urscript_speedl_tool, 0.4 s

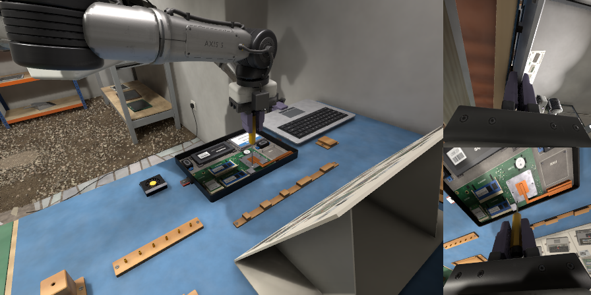R 57 263 506, 0 100 0, 94 0 34, 16. L 219 394 877, 55 0 -83, 0 -100 0, 5. Base. Camera 406, -4 54 84, 100 7 0

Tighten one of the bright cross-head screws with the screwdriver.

speedl(in_tool([-0.003, -0.002, 0.001, 0.01, -0.01, -2.22]), a=5) # right
rq_move(255) # right
speedl(in_tool([0.000, 0.000, 0.000, 0.00, 0.00, 0.00]), a=5) # left
rq_move(255) # left
set_base([0.000, 0.000, 0.000])
